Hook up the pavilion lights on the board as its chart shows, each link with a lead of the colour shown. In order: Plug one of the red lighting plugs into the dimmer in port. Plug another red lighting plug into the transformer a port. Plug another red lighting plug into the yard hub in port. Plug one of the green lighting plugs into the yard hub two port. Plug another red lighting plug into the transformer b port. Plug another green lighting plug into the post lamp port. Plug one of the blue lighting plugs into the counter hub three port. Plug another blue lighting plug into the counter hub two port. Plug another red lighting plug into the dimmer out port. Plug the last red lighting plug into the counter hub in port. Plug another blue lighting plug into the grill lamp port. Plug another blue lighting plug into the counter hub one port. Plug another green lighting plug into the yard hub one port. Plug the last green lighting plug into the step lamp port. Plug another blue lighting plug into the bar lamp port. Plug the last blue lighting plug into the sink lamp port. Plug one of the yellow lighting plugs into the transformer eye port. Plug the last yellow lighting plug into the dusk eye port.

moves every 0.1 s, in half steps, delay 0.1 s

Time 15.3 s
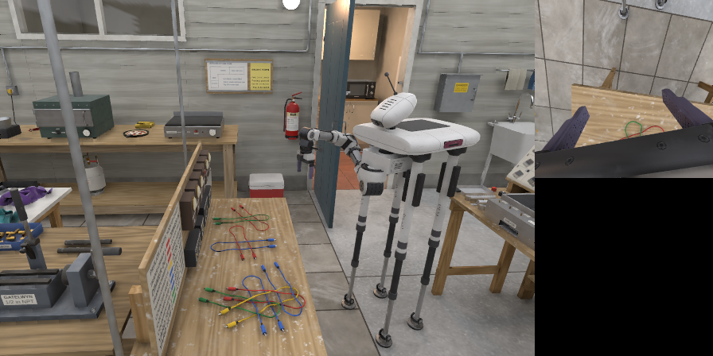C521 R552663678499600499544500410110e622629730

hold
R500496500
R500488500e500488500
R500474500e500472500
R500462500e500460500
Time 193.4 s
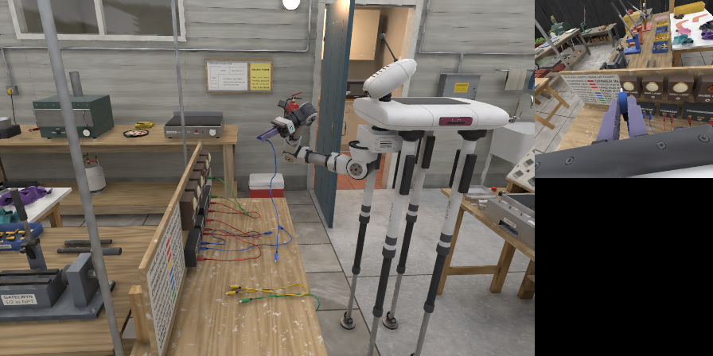C521 R492588580417542464461500592013e538629666

R476582581504512487500
R473586578504512487500
R470588575504510487500
R465592569504510487500
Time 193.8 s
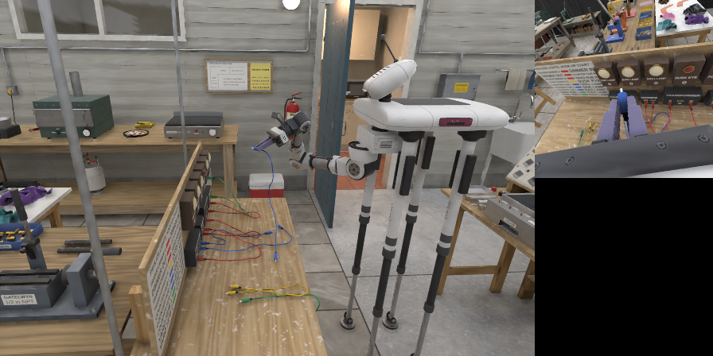C521 R487605597418551473468500595013e548643674

R458594562504512487500
R449592551506512486500
R441590540504512484500
R431588524503512486500
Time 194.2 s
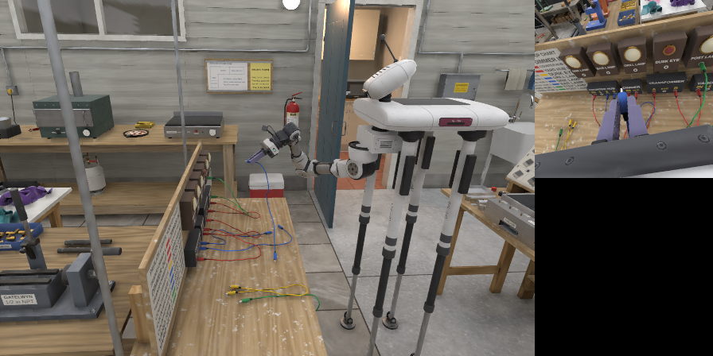C521 R478624609422559480475500597013e554654676

R424584511503512486500
R417578496503512486500
R412572486501512487500
R409568478501512487500
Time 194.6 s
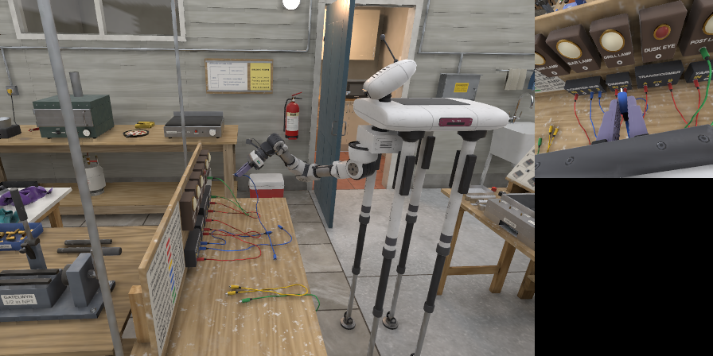C521 R462642610427568488484500599013e550657670

R409564475503510489500
R411560473503510489500
R417556473501510490500
R431544476500508492500
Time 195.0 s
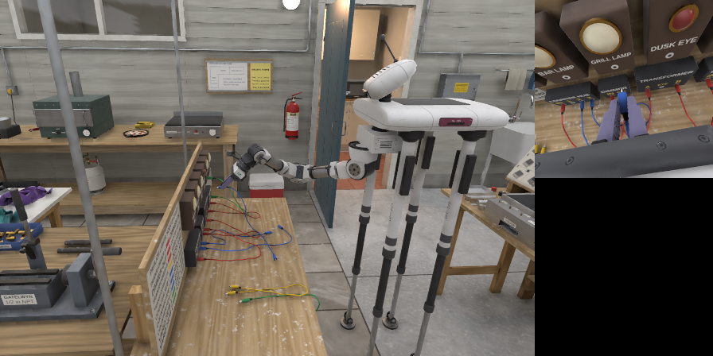C521 R444656606433574494491500600013e540655660

R449532483500506494500
R473516490
hold
R499498499
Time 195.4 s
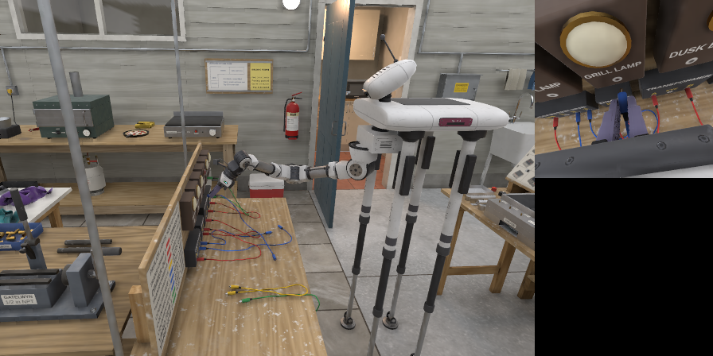C521 R435662603436577497495500600013e536654656

hold
R497498500
R492498497
R484500496
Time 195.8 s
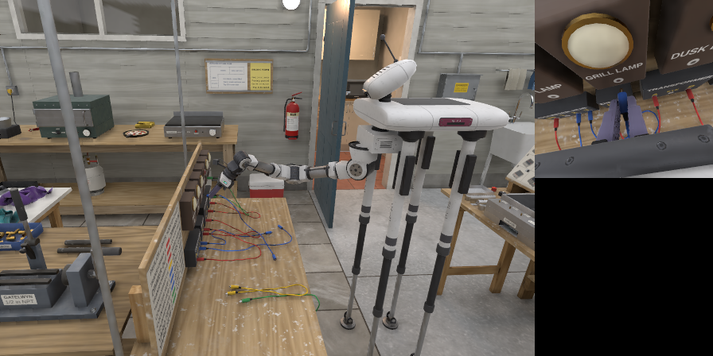C521 R434662603436577497495500600013e536653655

R482500496
R482500496
R483500497
R482500499
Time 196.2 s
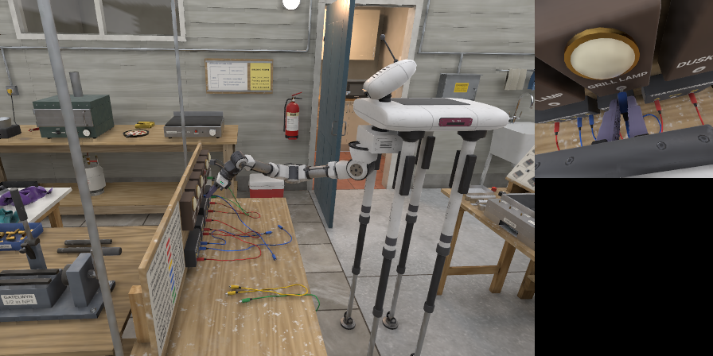C521 R431662602436577497495500600013e534652653

R477504497
R475504497
R476504499
R476504499
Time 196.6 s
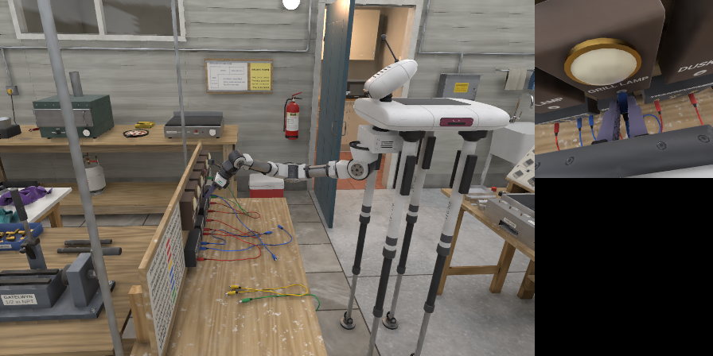C521 R430661602438578497495500600013e533650652

hold
R482504499
R490504499
R497502500
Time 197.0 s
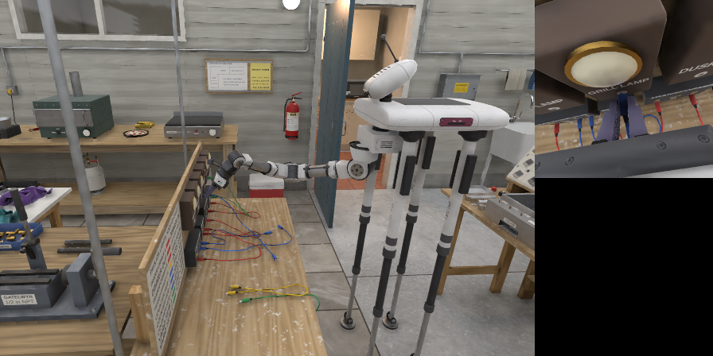C521 R429661602437578497495500600013e533651652

R499502499
hold
hold
R493502499
R487502499
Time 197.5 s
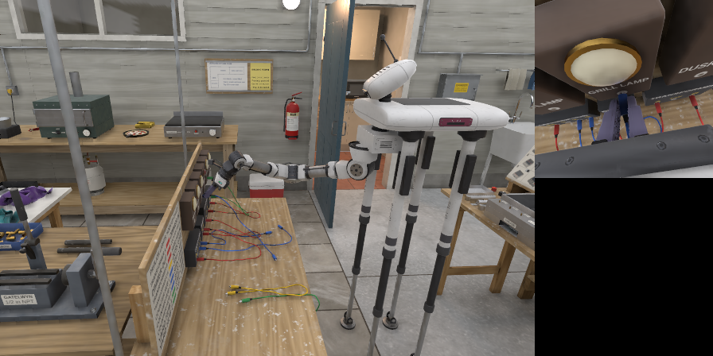C521 R429662602436577497495500600013e534651652

R482504499
R479504499
R477504497
hold
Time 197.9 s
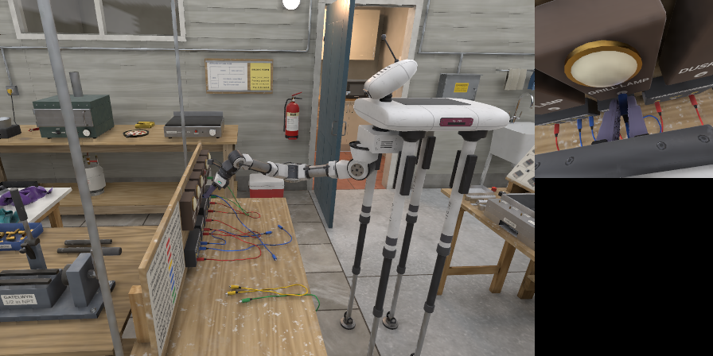C521 R429661602437578497495500600013e533650652

R479504499
hold
R482504499
R490504499
R496502499
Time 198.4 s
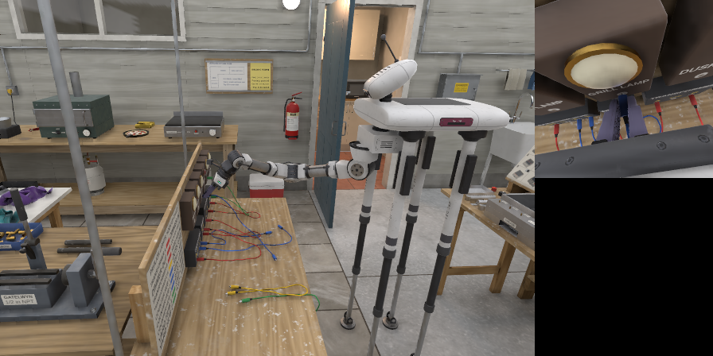C521 R429661602437578497495500600013e533650652

R499502499
hold
hold
R487502499
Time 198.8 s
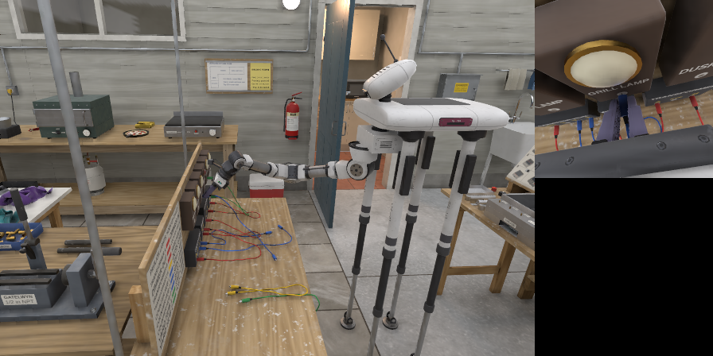C521 R429662602436577497495500600013e533651652

R479504499
R477504497
hold
hold
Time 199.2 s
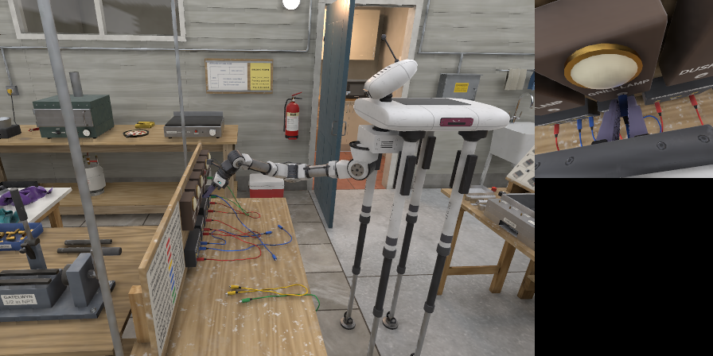C521 R429661602438578497495500600013e533650651

hold
R489502500
R497502500
R499500499499500504500
Re501508496
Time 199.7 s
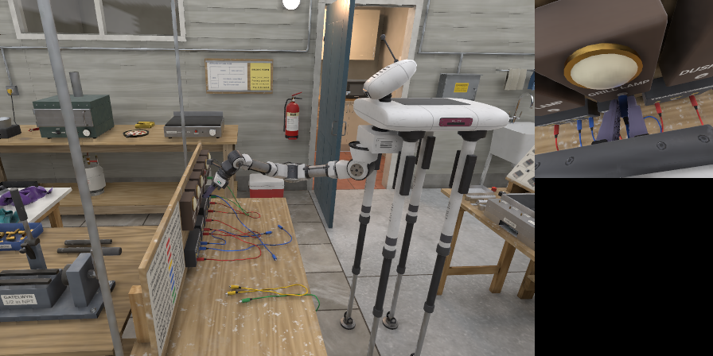C521 R429662602436577497495500600013e533651652

hold
hold
R487502499
R479504499
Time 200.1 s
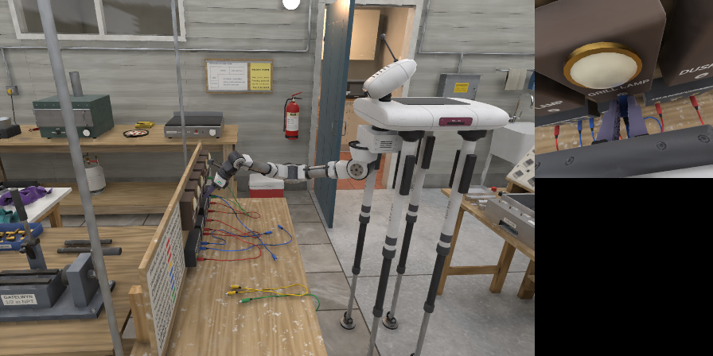C521 R429662602436577497495500600013e533651651

R477504497
hold
hold
hold
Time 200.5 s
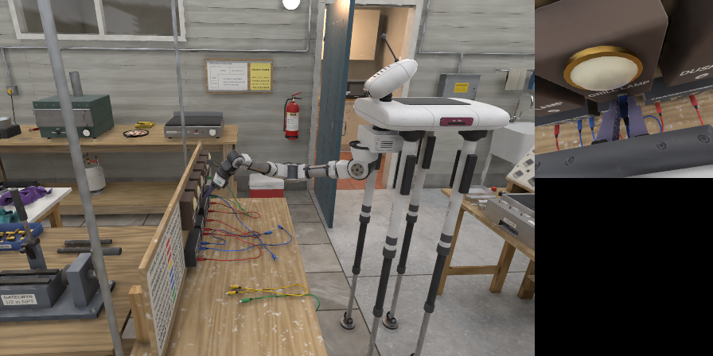C521 R428662602438578497495500600013e533650651

R490502499
R497502500
R499500499
hold
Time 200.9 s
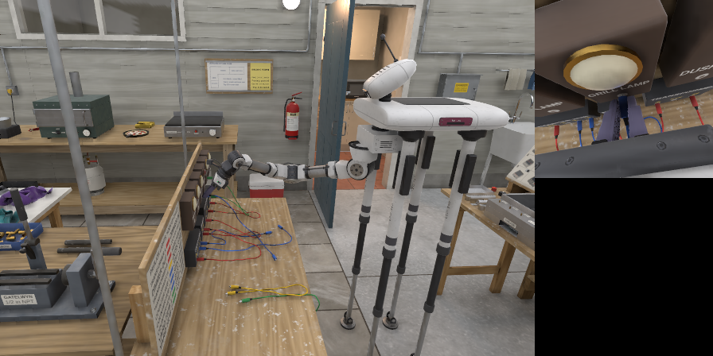C521 R428662602436577497495500600013e533651652

hold
hold
R499500499500500500511
hold
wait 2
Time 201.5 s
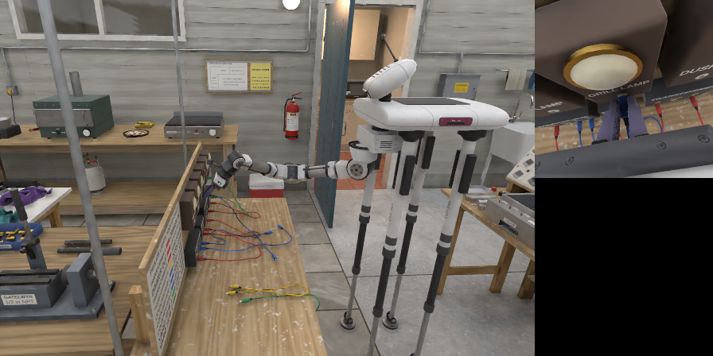C521 R428662602436577497495500600024e533651651

R504502501
R528506503
R550510504
R540506503
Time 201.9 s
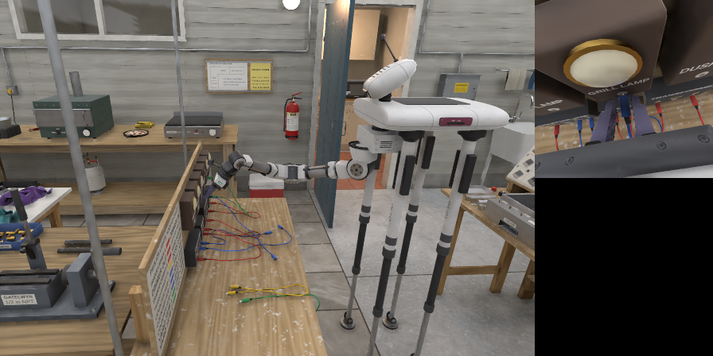C521 R432662602436577497495500600024e536654654

R517502500
R503502500
R500502500500500500476
hold
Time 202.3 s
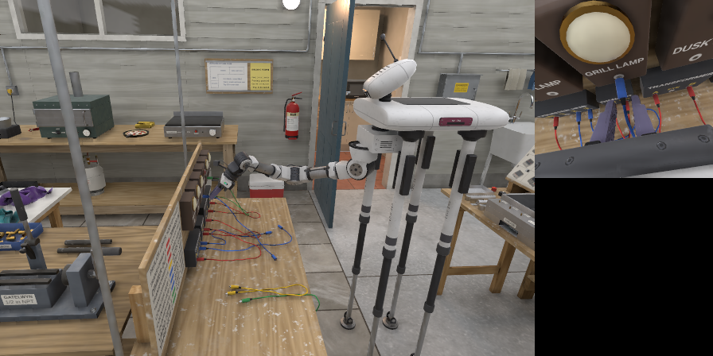C521 R435663602436577497495500600024e537655655

hold
hold
hold
hold
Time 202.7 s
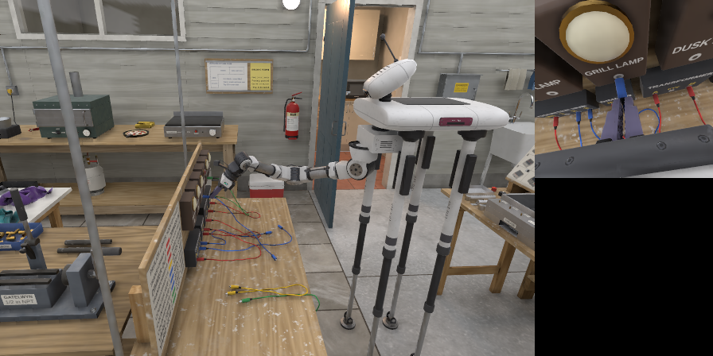C521 R436663602436577497495500600005e537655655

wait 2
R492500500
R483500500
R476500499
R473502499
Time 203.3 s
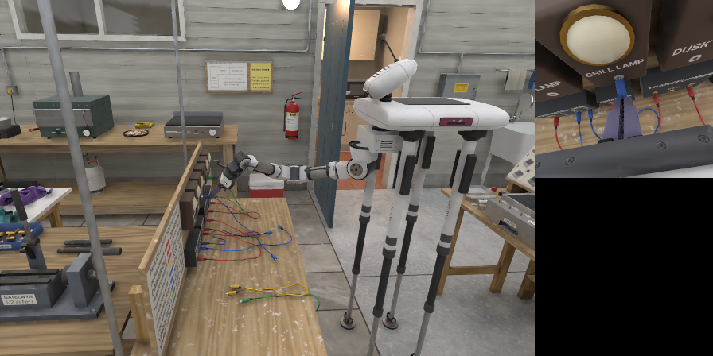C521 R435663602437578497495500600003e536654654

R476502499
hold
hold
hold
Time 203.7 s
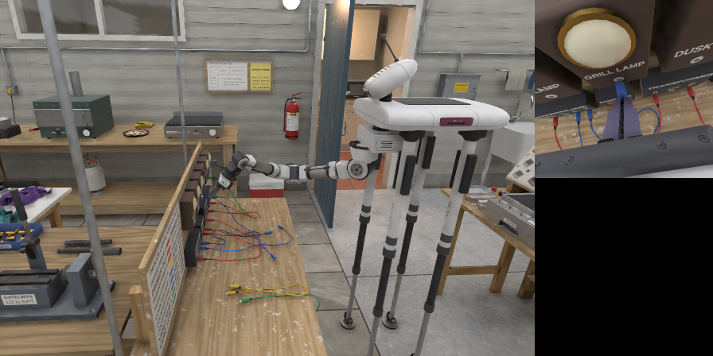C521 R434663602439579497495500600003e535653654

R490500499
R500500500
R500500500
R497502500
R494502500
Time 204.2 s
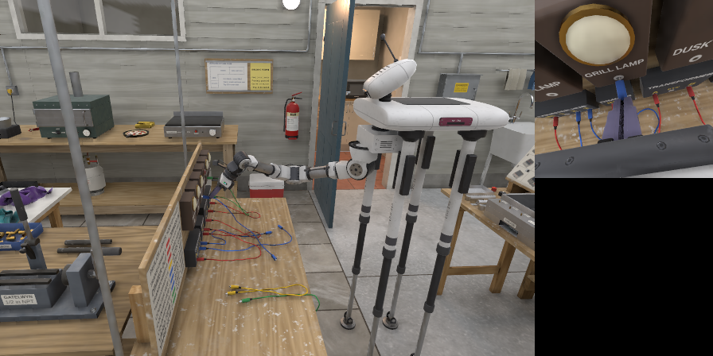C521 R435663602437577497495500600003e536654655

hold
R494500500
R494496500
R494492500
R493492499
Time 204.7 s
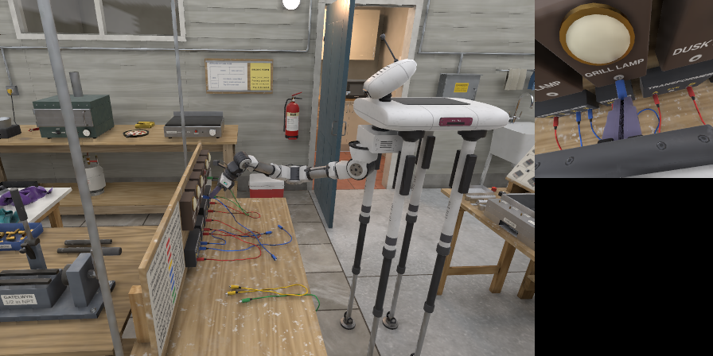C521 R435662602437577497495500600003e536654655

R493496499500500503521
hold
hold
hold
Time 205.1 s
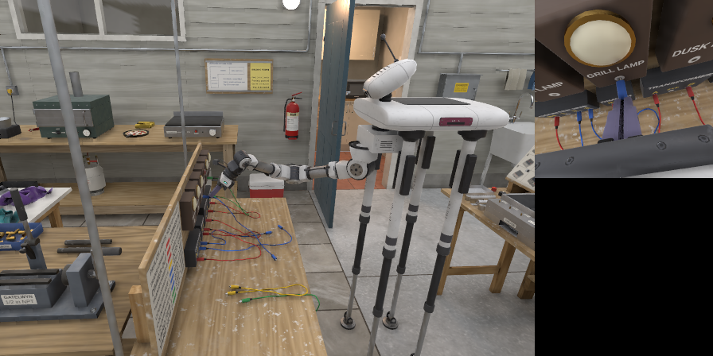C521 R435661602436577497495500600015e536653655

R500500500
hold
R499500501500500503500
R489504500499500513500
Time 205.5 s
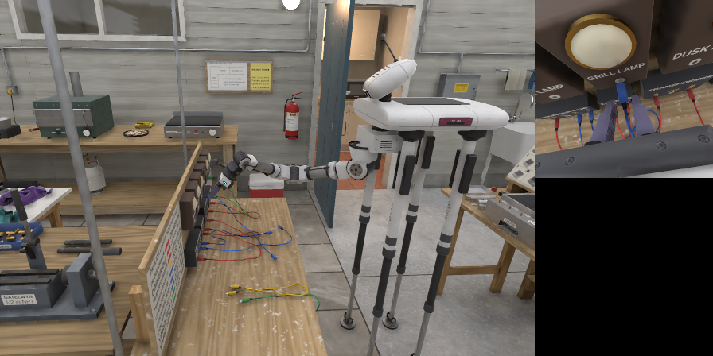C521 R434661602436577497495500600024e536654655

R480506500499500521500
R477506500499500527500
R480502500499500524500
R489502497500500514500
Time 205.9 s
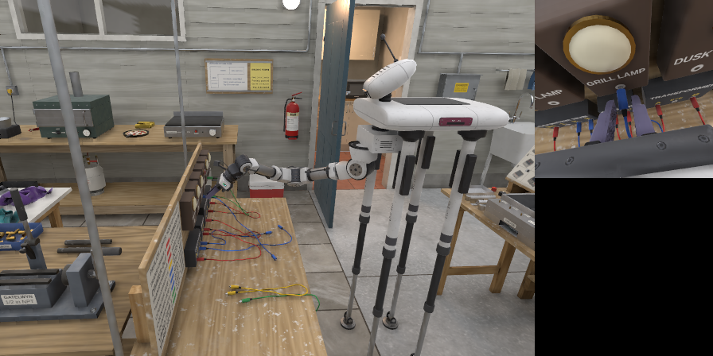C521 R431663602425566496495500600024e539659656

R496500499500500506500
hold
R500500500500500500476
hold
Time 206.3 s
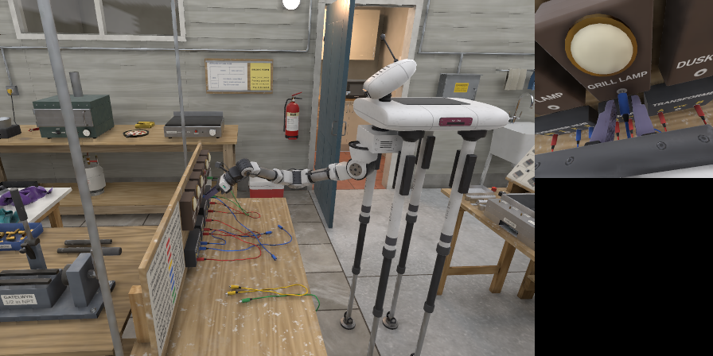C521 R430663602423563496495500600024e540660656

R500500500
hold
hold
hold
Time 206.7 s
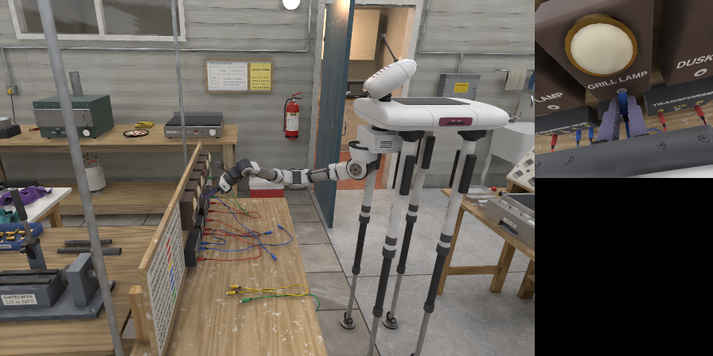C521 R430663602423563496495500600013e540660656

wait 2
R499498501500500489500
R499496501500500477500
R499494501501500470500
R497494500501500470500
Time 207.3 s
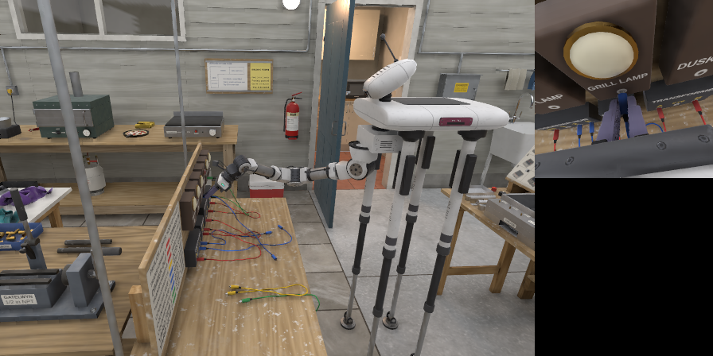C521 R430662602432573496494500600013e536654654

R494496500501500479500
R489500500501500490500
R482504499
R476506499
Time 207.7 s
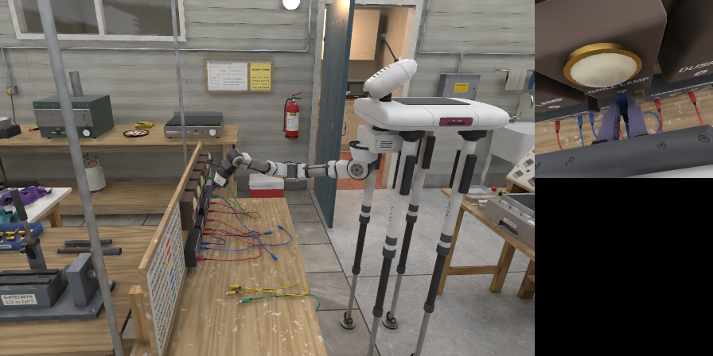C521 R430661602441581497494500600013e532649651

R476506499
hold
hold
hold
R479504499500500497500
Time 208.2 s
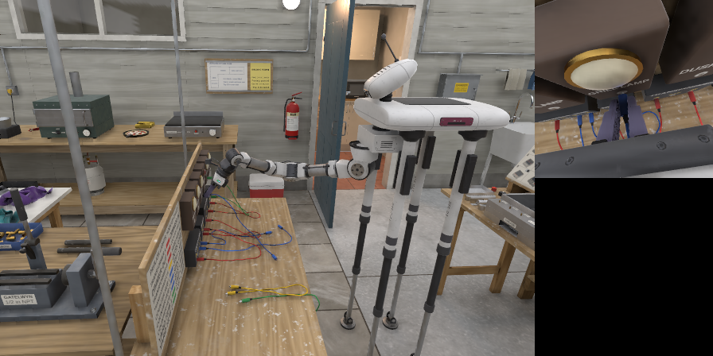C521 R429661602442581497494500600013e532648650

R479504499500500489500
R479502499500500486500
R482502499501500487500
hold
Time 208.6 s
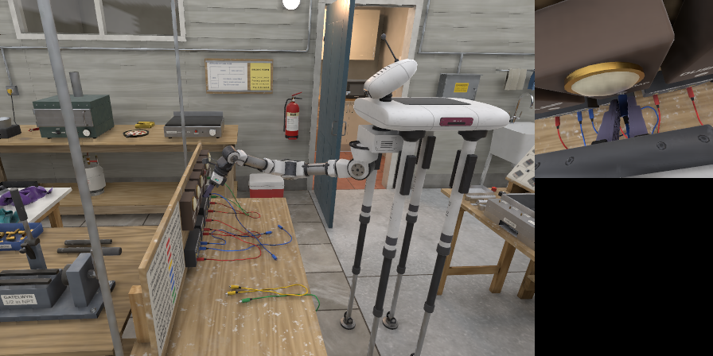C521 R429661602451587497494500600013e528643646

hold
hold
hold
R486504497499500516500
R490506499499500524500
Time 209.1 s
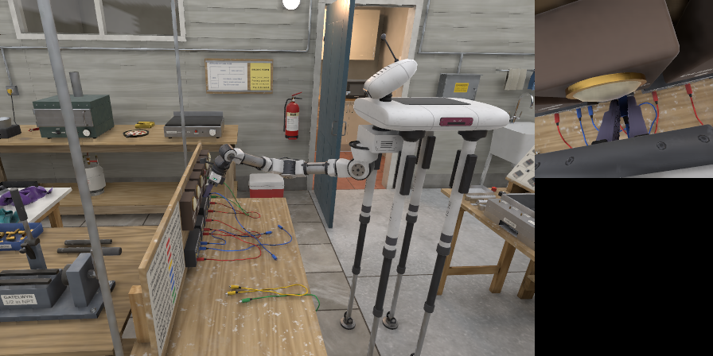C521 R429661602454589498495500600013e528643646

R494506500499500527500
R497504500499500524511
hold
hold
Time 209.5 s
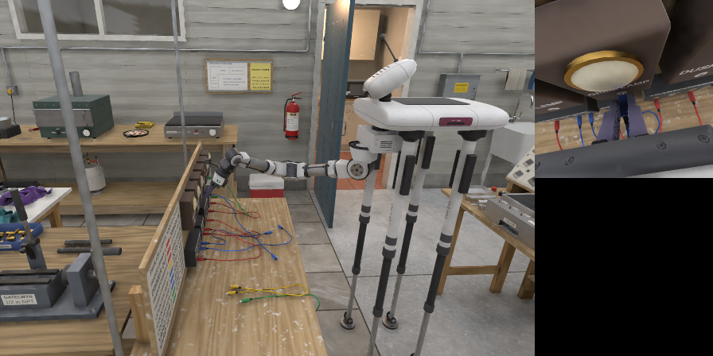C521 R429661602440580497495500600013e532649651

hold
hold
R499500499
R503500500500500503500
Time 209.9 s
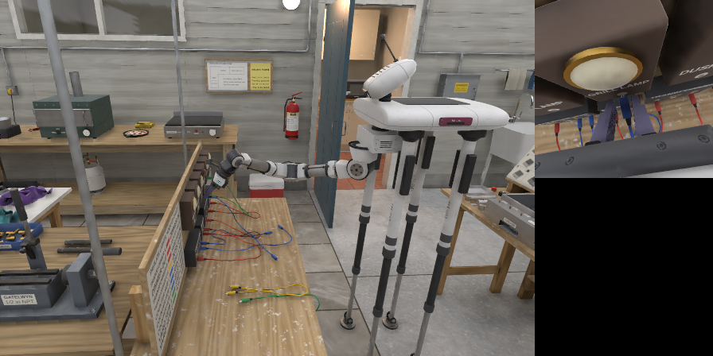C521 R429661602439579497495500600024e532649651

R508504500499500516500
R516510501499500527500
R523512503499500538500
R527510504499500544500
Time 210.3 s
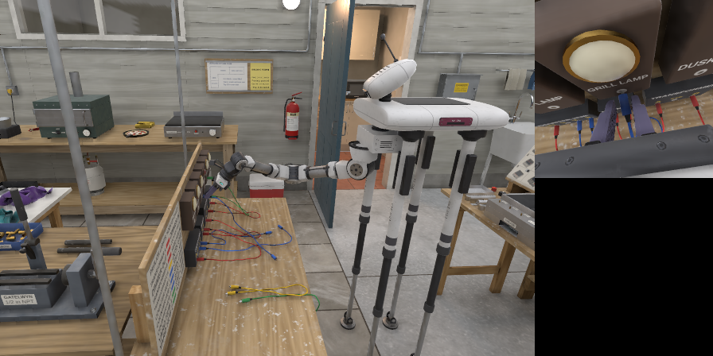C521 R431662602429571496495500600024e539658656

R525510503497500540500
R520506500497500528500
R510504499499500516500
hold
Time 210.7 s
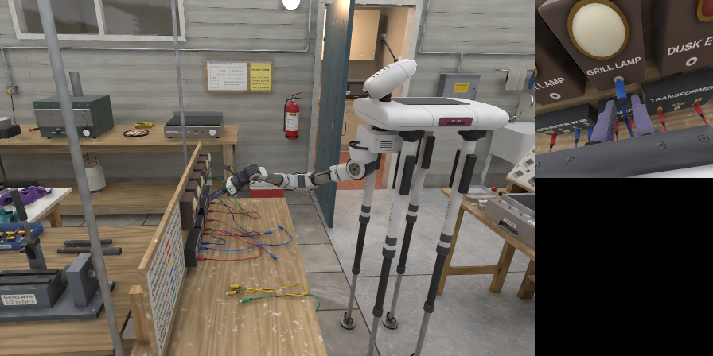C521 R436664602414551495495500600024e548669660

hold
hold
R500500500500500500476
hold
hold
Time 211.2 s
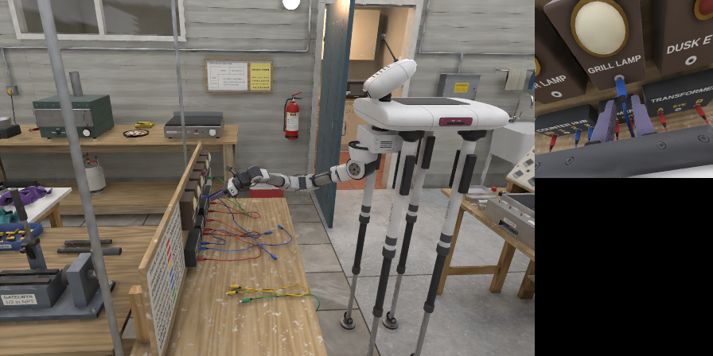C521 R436664602414550495495500600023e548670660

hold
hold
hold
R500498500500500497500
R497494500500500494500
